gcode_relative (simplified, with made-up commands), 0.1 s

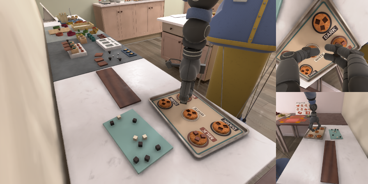R 680 -46 834, -1 0 -100, -95 -32 1, 12, tips 0 -18 159, 15 16 160, -15 16 160. Camera 1164 144 1219, -60 -55 -58, -65 75 -5

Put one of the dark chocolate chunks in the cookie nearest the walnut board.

G91 G1 X22.6 Y2.7 Z0.0 A0.2 B0.0 C-1.1 S11.4
